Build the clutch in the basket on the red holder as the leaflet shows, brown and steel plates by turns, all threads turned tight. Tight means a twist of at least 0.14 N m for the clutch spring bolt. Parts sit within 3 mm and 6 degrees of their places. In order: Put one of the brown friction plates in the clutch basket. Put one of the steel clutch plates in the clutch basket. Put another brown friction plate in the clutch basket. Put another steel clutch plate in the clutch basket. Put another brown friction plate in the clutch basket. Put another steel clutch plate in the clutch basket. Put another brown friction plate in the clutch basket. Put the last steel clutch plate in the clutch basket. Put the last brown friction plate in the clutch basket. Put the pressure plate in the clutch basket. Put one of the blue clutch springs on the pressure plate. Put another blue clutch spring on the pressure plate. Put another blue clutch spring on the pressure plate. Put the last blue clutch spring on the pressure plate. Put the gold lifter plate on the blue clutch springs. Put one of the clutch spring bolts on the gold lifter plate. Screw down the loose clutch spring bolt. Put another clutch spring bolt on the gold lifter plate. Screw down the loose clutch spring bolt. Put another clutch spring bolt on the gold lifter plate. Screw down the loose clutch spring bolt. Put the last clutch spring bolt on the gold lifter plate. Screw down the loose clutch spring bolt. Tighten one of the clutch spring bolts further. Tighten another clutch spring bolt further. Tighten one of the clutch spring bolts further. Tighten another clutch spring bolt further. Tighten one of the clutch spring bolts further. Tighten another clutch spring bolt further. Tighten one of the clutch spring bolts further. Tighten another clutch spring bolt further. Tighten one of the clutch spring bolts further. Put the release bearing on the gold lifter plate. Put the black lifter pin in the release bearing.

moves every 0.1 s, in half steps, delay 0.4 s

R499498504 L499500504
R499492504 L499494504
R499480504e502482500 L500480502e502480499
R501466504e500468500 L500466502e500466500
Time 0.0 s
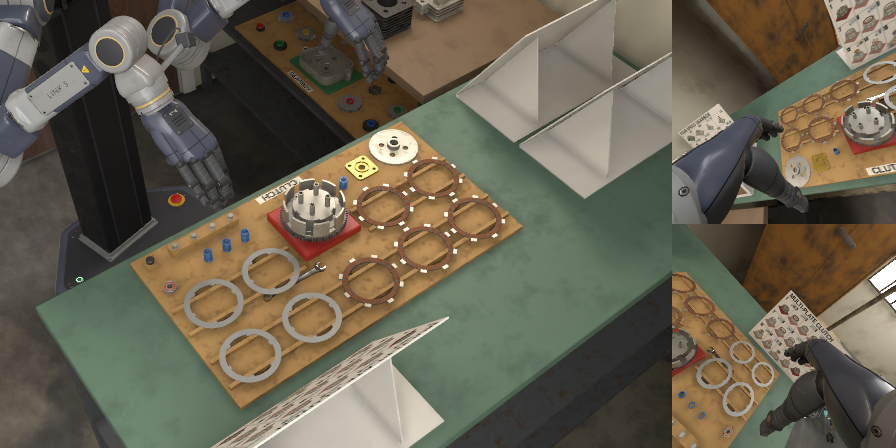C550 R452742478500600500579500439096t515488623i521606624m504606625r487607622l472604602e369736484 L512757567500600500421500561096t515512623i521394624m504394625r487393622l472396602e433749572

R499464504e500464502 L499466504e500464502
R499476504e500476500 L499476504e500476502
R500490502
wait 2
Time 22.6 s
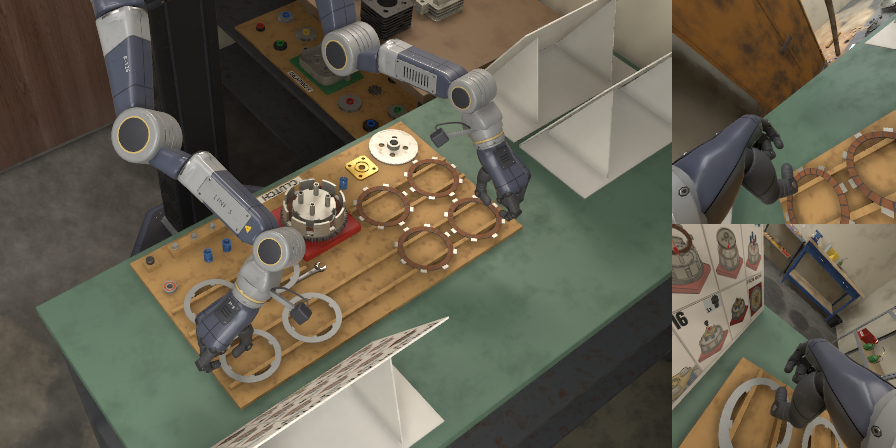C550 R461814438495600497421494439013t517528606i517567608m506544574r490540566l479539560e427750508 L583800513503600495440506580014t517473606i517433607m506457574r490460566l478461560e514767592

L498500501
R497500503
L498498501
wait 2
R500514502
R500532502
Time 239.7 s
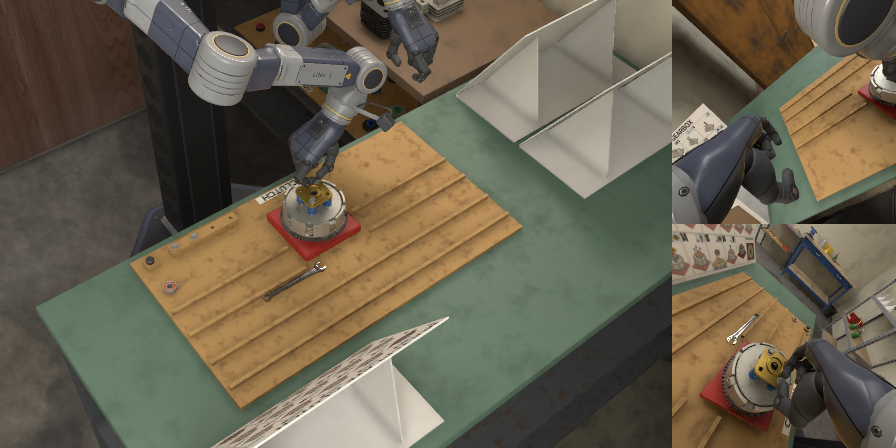C550 R498798529497600498422496437000t517535605i519556608m507545563r490543556l478542551e460719515 L543775582500600500439500579024t516480606i516426608m506456574r490460566l478461559e488782630

R500500500500488498500t500499500i500501500
R500502500500476500500t500497500i500502500
R499502498500450500500t500496500i500503500e501480496
R498500500500426500500t500495501i499504500
R498498500500418500500t500498501i499507500m500499505r500498504l501498503
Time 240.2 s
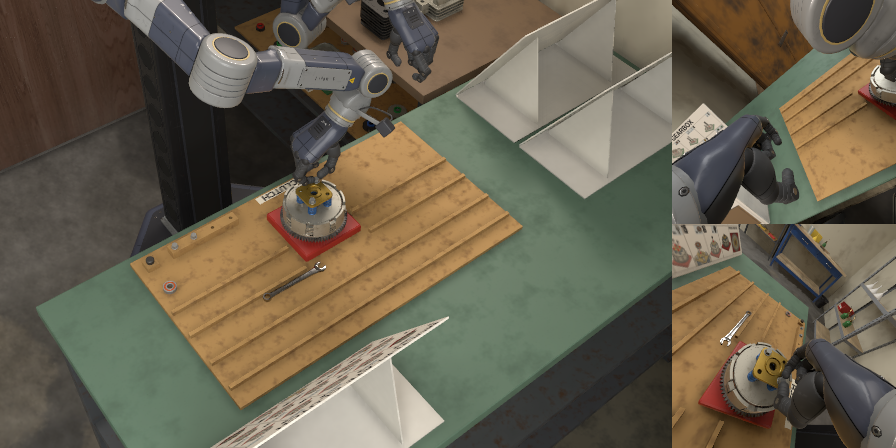C550 R498798529497600498416496446000t517535605i518556608m507545563r490543556l478542551e460719515 L543775582500600500439500579024t516480606i516426608m506456574r490460566l478461559e488782630

R498498500500416498500m500499506r500499504l501497505e484466482
R497498497500416498500m500500506r500498507l501498506
R497498497500416500500i500500499m500500506e473456477
R498498500500416500500i500499500m500500505r500500503l500500504
R500498500500416500500i500499500r500500502l500500502e463458475
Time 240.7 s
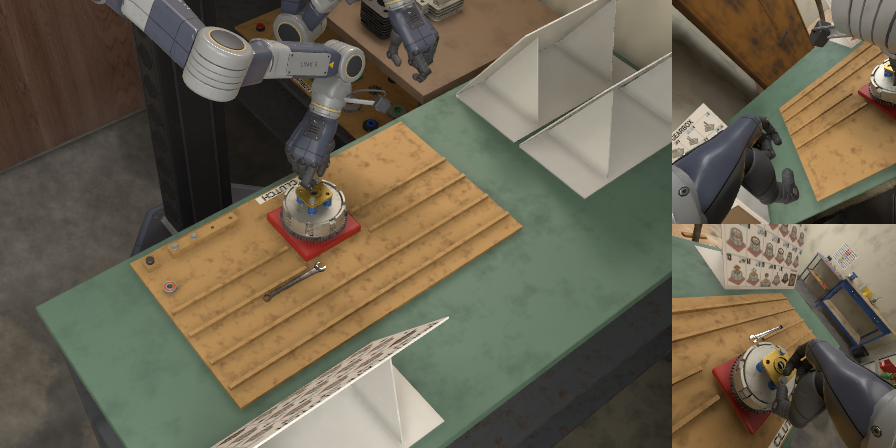C550 R498798529498600497461497408008t517530606i518563608m507544566r490542558l478541552e458714512 L543775582500600499439500579024t516480606i516426608m506456574r490460566l478461559e488782630

R498500500500418500500r500500502l500500502e448472467
R498500500500418498500m500500501e424492455
R498498500500416498500e405504450
R498498500500416498500r500500501e408500462
R500500500500418498500e416494472
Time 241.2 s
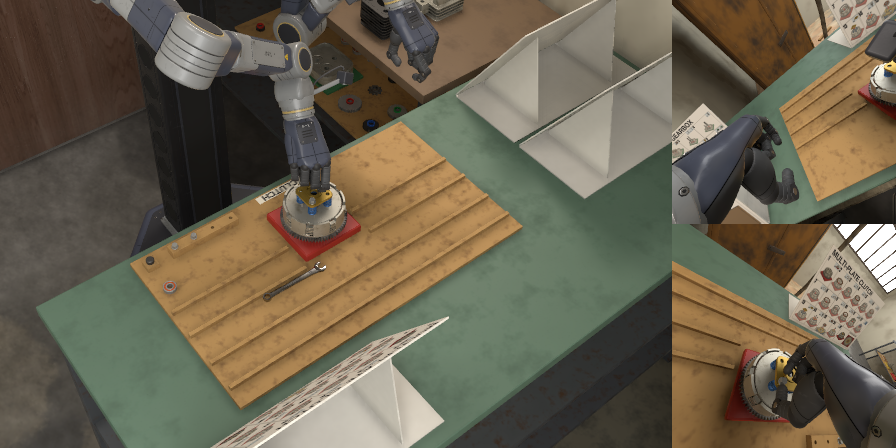C550 R498798528500600497533497406008t517531606i518564608m507544573r490541564l479539559e450703506 L543775582500600499439500579024t516480606i516426608m506456574r490460566l478461559e488782630

R502500499500416498500
R502498499500416498500
R502498499502418500500
R504498499502418500500
R504496499502418499500
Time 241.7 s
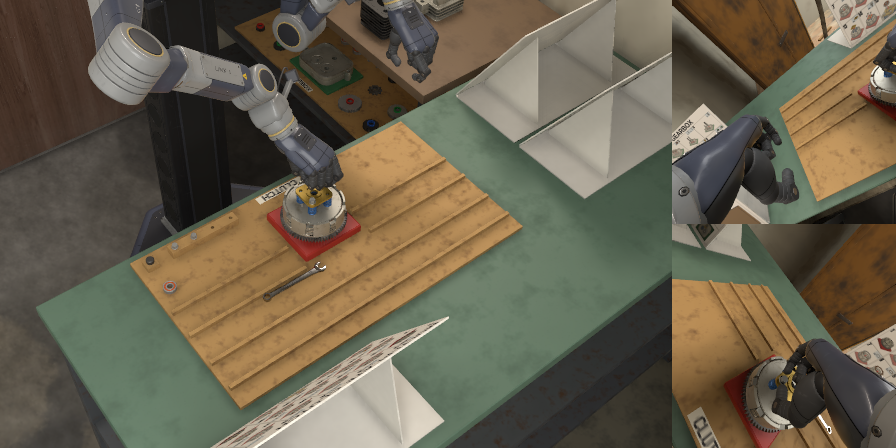C550 R498798528502600498591497458008t517531606i518564608m507544574r490540566l479539560e429701495 L543775582500600500439500579024t516480606i516426608m506456574r490460566l478461559e488782630

R504496501502416499500e534484514
R504496501500416498500e527510507
R500500502500416500500e515538495
R499500504502416500500e512554493
R499500504501418502500e519566496
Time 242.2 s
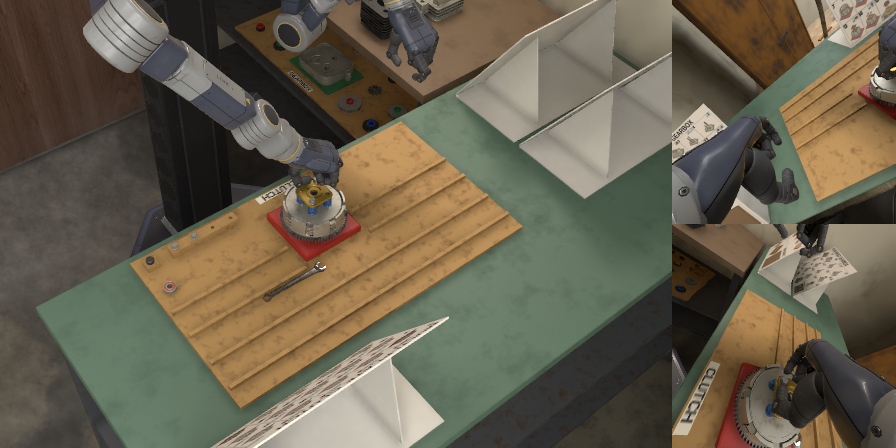C550 R499798528503600501593497537008t517531606i518564608m507544574r490540566l479539560e429688498 L543775582500600500439500579024t516480606i516426608m506456574r490460566l478461559e488782630

R499498504500416502500e524572502
R499498504500416502500e542564512 Le500498498
R499500504500422502500
R499500506500452500500
hold
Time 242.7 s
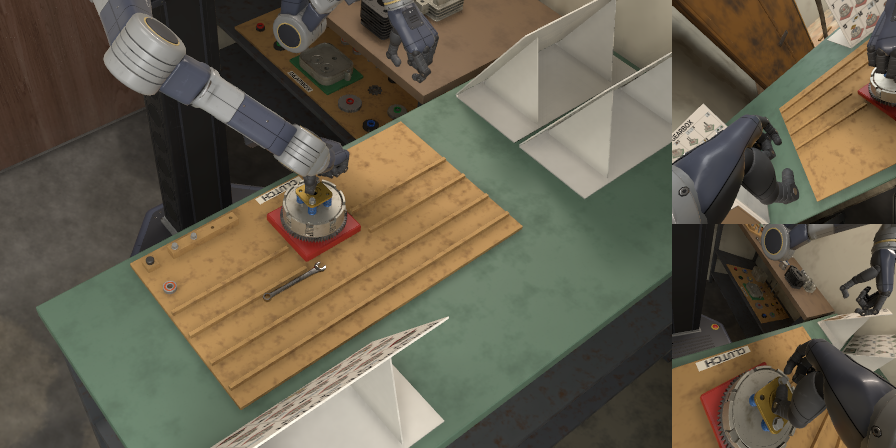C550 R499798529502600503537496593008t517531606i518564608m507544574r490540566l479539560e434698498 L543775582500600500439500579024t516480606i516426608m506456574r490460566l478461559e488783630

hold
hold
Rt500504500i500496500
Rt500505500i501495500
Ri501495500
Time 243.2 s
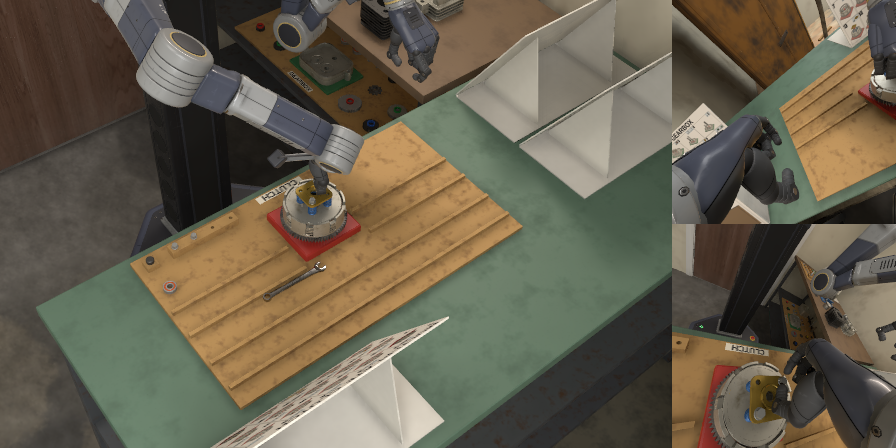C550 R499798529500600504484496599008t517531606i518564608m507544574r490540566l479539560e443707501 L543775582500600499439500579024t516480606i516426608m506456574r490460566l478461559e488782630

R498498501500502500500i501495500
R498498501500508500500t500496500i500495500
R498498501500516500500t500496500i500495500
R498500500500538500500t500501499i500498498r500500499
R499500498500558500500t501506497i501496496m500500497r500500497l500500497
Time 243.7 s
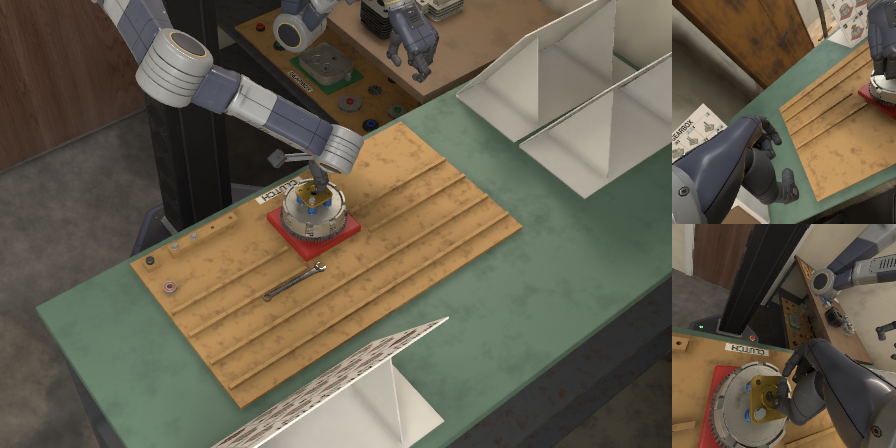C550 R499798529500600503485497599002t517535607i519559608m507544574r490540566l479539560e443707501 L543775582500600500439500579024t516480606i516426608m506456574r490460566l478461559e488782630

R499498496500568500500t501509496i501494495l501500497
R499498498500570500500m500500497r500500497
R497498497500570500500t501507497i502491495m500500497r500500497l501501498
R496498499500570498500m500500497l500500498
R496498499499570498500m500500497r500500497l500500498
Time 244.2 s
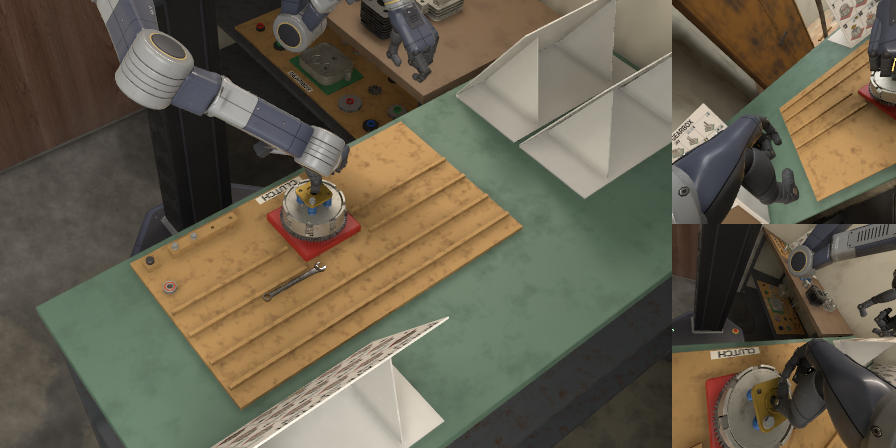C550 R499798529500600503519497598000t517534605i519556608m507544572r490540564l478539558e436705498 L543775582500600499439500579024t516480606i516426608m506456574r490460566l478461559e488782630

R496500499500570500500m500500497l500500498
R496500501500570500500m500500497r500500497l500501498
R496500501500570500500
R496500501500568500500m500500497r499501498l500501498
R495498503500568500500
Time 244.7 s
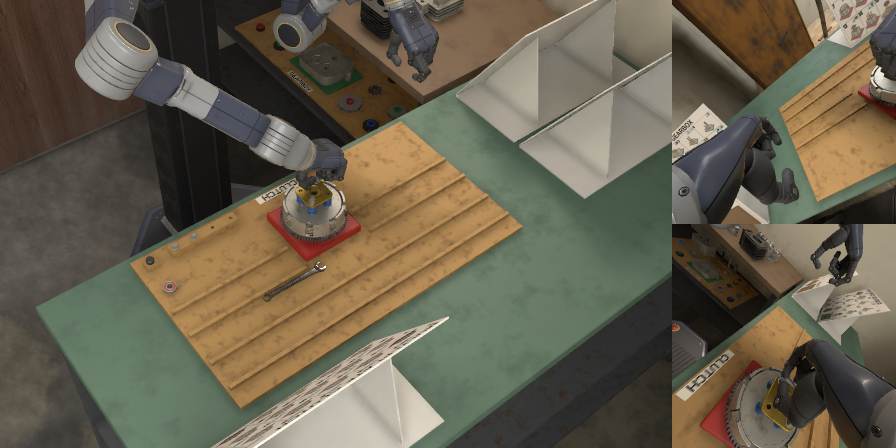C550 R499798528503600502571497570000t518535605i519556608m507544568r491540561l479540555e424698495 L543775582500600500439500579024t516480606i516426608m506456574r490460566l478461559e488782630

R497498503500570500500e548478524
R498498501500570500500m500501499r500501499l500501499e532504512
R496500501500570500500
R495500503500570502500
R495500503500568502500r500502499
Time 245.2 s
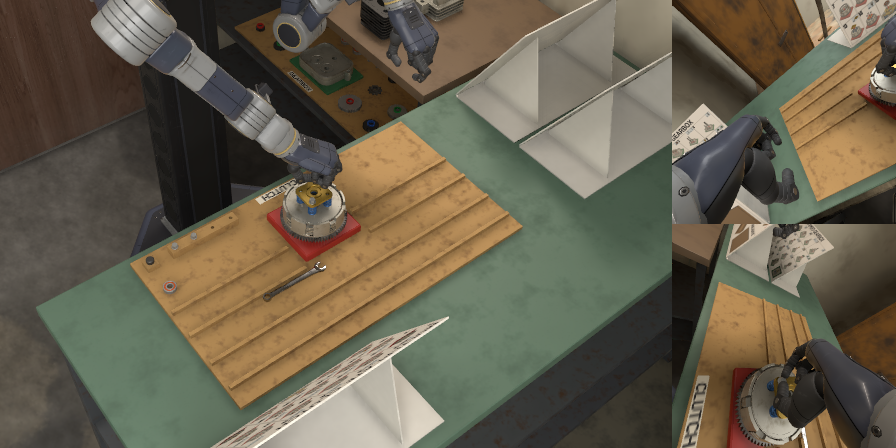C550 R499798528504600500600496505000t518535606i519556608m507544563r490541557l478541552e432686499 L543775582500600500439500579024t516480606i516426608m506456574r490460566l478461559e488782630

R495500503500568500500
R497500503500570500500e547530519
R495500503500570502500
R497500503500568502500e540534520
R497500503500568500500e538532521
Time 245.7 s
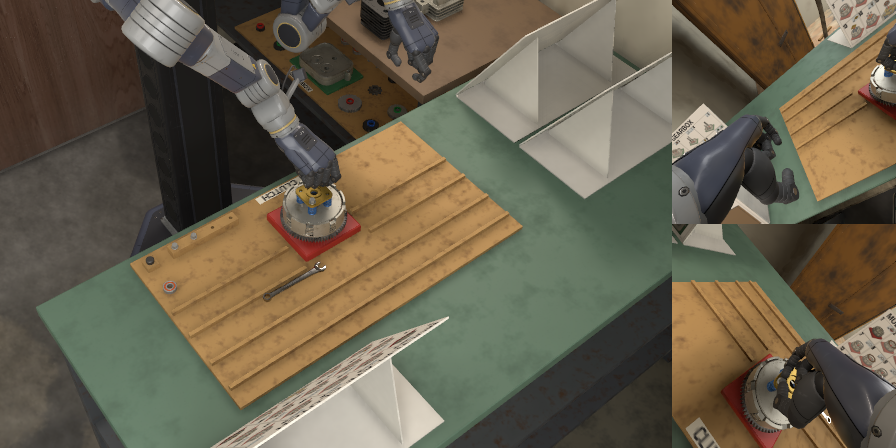C550 R499798528503600498585496448000t518535606i519556608m507545563r490542556l478542551e441689503 L543775582500600500439500579024t516480606i516426608m506456574r490460566l478461559e488782630

R497500503500568500500
R497500503500568500500e530534520
R499500504500568500500
R499500504500568500500
R499500504500568500500e521532517
